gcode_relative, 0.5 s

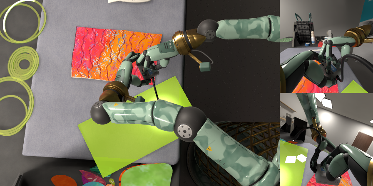R 483 184 964, -4 60 -80, 60 66 46, 0, tips 18 37 68, 15 37 103, 5 37 62. L 486 175 952, -29 -65 -70, -89 46 -6, 56, tips 12 -11 104, 17 -81 106, 4 -78 106. Camera 332 351 1803, 14 -14 -98, -66 -75 2

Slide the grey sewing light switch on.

T1 G91 G1 X-1.2 Y-4.0 Z10.6
T1 M100 (index) -0.9 2.7 0.1
T2 G91 G1 X0.6 Y0.1 Z-0.2 A0.0 B0.0 C0.0 S41.3
T2 M100 (thumb) 0.7 1.3 -0.1
T2 M100 (index) -0.7 1.3 -0.4
T2 M100 (middle) 0.1 1.0 -0.6
